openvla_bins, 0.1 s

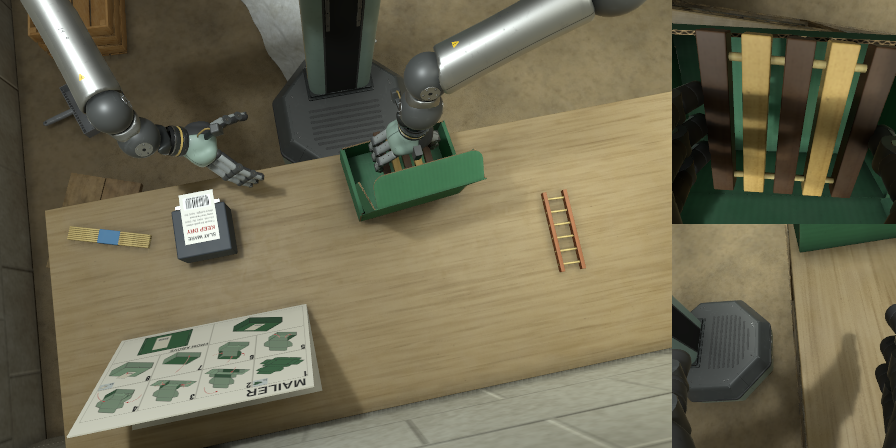R -196 -166 1087, 75 -2 67, 19 96 -19, 126, tips 0 -75 145, 23 74 147, 0 74 147, -23 74 147. L 147 -158 1089, 0 19 98, 97 -25 4, 107, tips 0 67 144, 23 -57 146, 0 -58 146, -23 -58 147. Base. Camera 2009, 0 -20 -98

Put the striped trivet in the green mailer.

128 128 128 128 128 128 254 128 128 128 128 128 128 128 128 128 128 128 128 129 133 136 128 128 128 186 128 128 128 128 128 128 128 128 128 128 128 128 128 128 128
